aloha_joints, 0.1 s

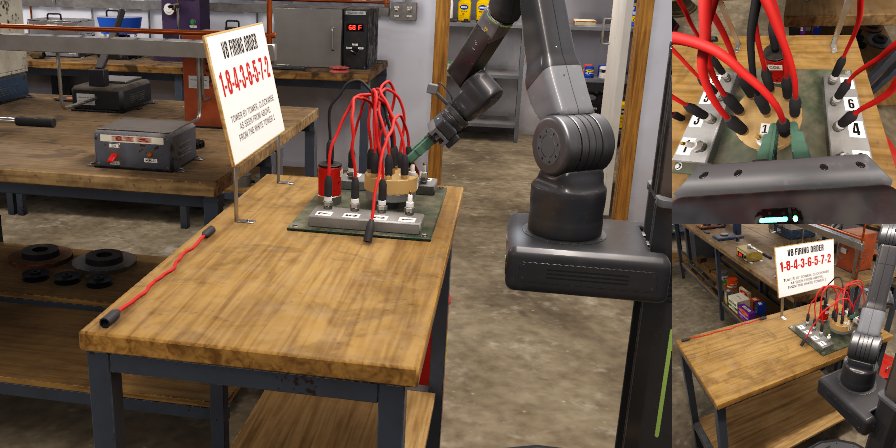R joints 55 34 102 68 43 -116, 407 -299 128, 70 10 -70, 14 -99 0, 16. Torso joints 499. Base. Camera 190 1677 576, 19 -94 -30, -98 -20 2
[0.968, 0.601, 1.775, 1.182, 0.755, -2.018, 0.15, 0.499, 0.000, 0.000, 0.000]

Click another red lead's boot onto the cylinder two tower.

[0.969, 0.629, 1.775, 1.201, 0.741, -2.050, 0.00, 0.498, 0.000, 0.000, 0.000]
